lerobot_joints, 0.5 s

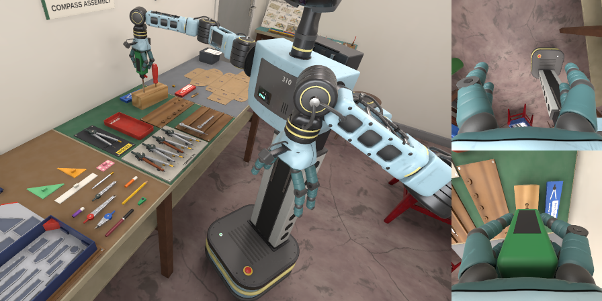R joints 96 100 -90 64 88 -94 34, 288 -709 199, 2 1 -100, 35 -94 0, 35, tips 19 -25 130, 19 26 131, -19 24 130, -19 -23 130. L joints 93 72 -63 121 107 -114 142, 369 288 332, 1 0 -100, 0 -100 0, 112, tips 19 66 131, 19 -66 131, -19 -66 131, -19 66 131. Torso joints 721. Base. Camera 732 516 731, -51 -60 -62, -81 57 11
{"right_j1.pos": 95.5, "right_j2.pos": 99.7, "right_j3.pos": -90.0, "right_j4.pos": 64.4, "right_j5.pos": 87.7, "right_j6.pos": -93.8, "right_j7.pos": 34.2, "right_grip.pos": 31, "right_thumb_x.pos": 19.1, "right_thumb_y.pos": -25.0, "right_thumb_z.pos": 129.9, "right_index_x.pos": 18.6, "right_index_y.pos": 26.2, "right_index_z.pos": 130.6, "right_middle_x.pos": -18.6, "right_middle_y.pos": 23.7, "right_middle_z.pos": 130.3, "right_ring_x.pos": -18.6, "right_ring_y.pos": -22.7, "right_ring_z.pos": 130.1, "left_j1.pos": 92.8, "left_j2.pos": 72.2, "left_j3.pos": -63.2, "left_j4.pos": 120.5, "left_j5.pos": 106.5, "left_j6.pos": -114.3, "left_j7.pos": 142.0, "left_grip.pos": 100, "left_thumb_x.pos": 18.6, "left_thumb_y.pos": 66.1, "left_thumb_z.pos": 131.1, "left_index_x.pos": 18.6, "left_index_y.pos": -66.4, "left_index_z.pos": 131.0, "left_middle_x.pos": -18.6, "left_middle_y.pos": -66.1, "left_middle_z.pos": 131.0, "left_ring_x.pos": -18.6, "left_ring_y.pos": 66.1, "left_ring_z.pos": 131.0, "t1.pos": 720.7, "forward.pos": 0.0, "left.pos": 0.0, "turn_left.pos": 0.0}

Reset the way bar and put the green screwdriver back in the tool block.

{"right_j1.pos": 92.0, "right_j2.pos": 99.8, "right_j3.pos": -96.2, "right_j4.pos": 64.5, "right_j5.pos": 92.4, "right_j6.pos": -85.3, "right_j7.pos": 34.1, "right_grip.pos": 18, "right_thumb_x.pos": 18.6, "right_thumb_y.pos": -0.2, "right_thumb_z.pos": 120.1, "right_index_x.pos": 18.6, "right_index_y.pos": -12.0, "right_index_z.pos": 112.5, "right_middle_x.pos": -16.6, "right_middle_y.pos": -12.0, "right_middle_z.pos": 112.4, "right_ring_x.pos": -18.6, "right_ring_y.pos": 12.1, "right_ring_z.pos": 112.2, "left_j1.pos": 92.8, "left_j2.pos": 72.3, "left_j3.pos": -63.2, "left_j4.pos": 120.6, "left_j5.pos": 106.5, "left_j6.pos": -114.3, "left_j7.pos": 142.0, "left_grip.pos": 100, "left_thumb_x.pos": 18.6, "left_thumb_y.pos": 66.1, "left_thumb_z.pos": 131.0, "left_index_x.pos": 18.6, "left_index_y.pos": -66.1, "left_index_z.pos": 131.0, "left_middle_x.pos": -18.6, "left_middle_y.pos": -66.1, "left_middle_z.pos": 131.0, "left_ring_x.pos": -18.6, "left_ring_y.pos": 66.1, "left_ring_z.pos": 131.0, "t1.pos": 720.8, "forward.pos": 0.0, "left.pos": 0.0, "turn_left.pos": 0.0}
